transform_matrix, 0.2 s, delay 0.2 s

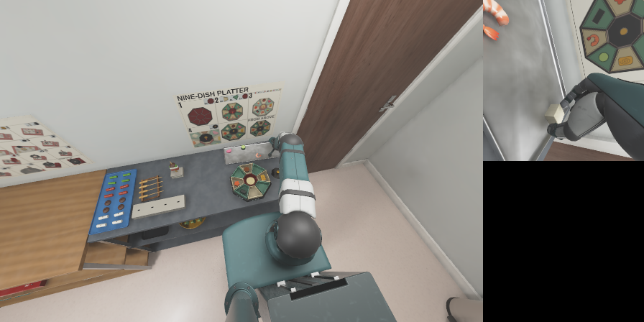R 729 -259 28, 11 -48 -87, 97 22 1, 23, tips 15 20 125, 15 73 125, 6 44 74. Base. Camera 10 158 985, 55 -11 -83, -20 -98 0
matrix: -0.191 0.975 0.115 0.729 0.848 0.223 -0.481 -0.259 -0.494 0.005 -0.869 0.028; gripper: 0.023; thumb: 0.015 0.020 0.125; index: 0.015 0.073 0.125; middle: 0.006 0.044 0.074
base: 0.000 0.000 0.000

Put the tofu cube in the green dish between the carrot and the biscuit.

matrix: -0.192 0.975 0.115 0.729 0.848 0.224 -0.480 -0.259 -0.494 0.006 -0.870 0.028; gripper: 0.012; thumb: 0.015 0.029 0.125; index: 0.015 0.066 0.125; middle: 0.006 0.043 0.074
